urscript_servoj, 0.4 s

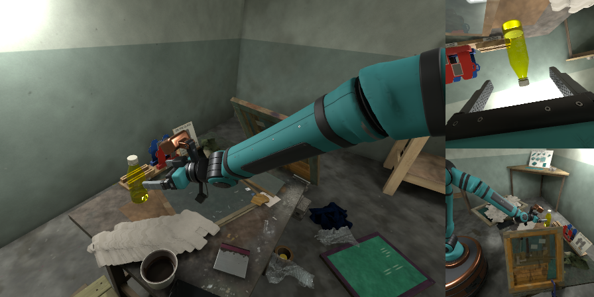R joints 2 16 118 -51 -32 37, 891 60 146, 85 38 -36, -40 92 0, 110. Camera 395 325 569, 57 -64 -52, -72 -69 6
servoj([0.0378, 0.2866, 2.0525, -0.8905, -0.5538, 0.6392])
rq_move(0)

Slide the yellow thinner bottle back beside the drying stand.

halt
